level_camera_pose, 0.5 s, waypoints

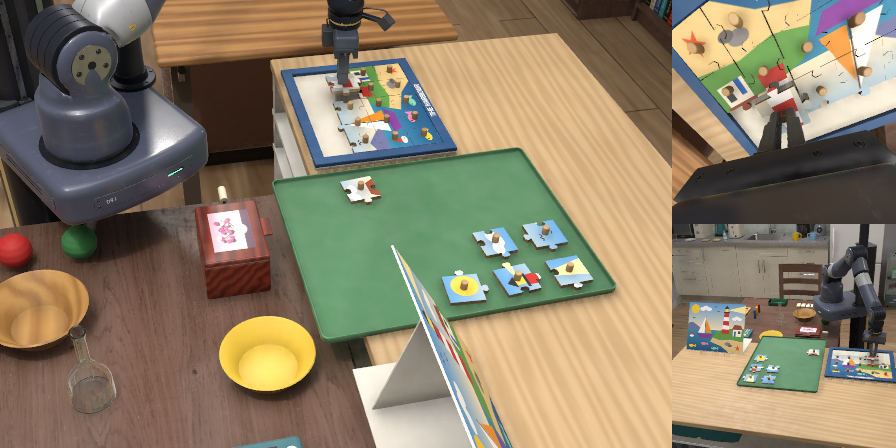R 46 955 1542, 0 100 0, 7 0 -100, 11. Base. Camera 1011, 2 66 75, 100 -3 0
R511739636500600500507500400011 B500500500

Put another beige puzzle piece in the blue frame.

R512742635500600500506500400000
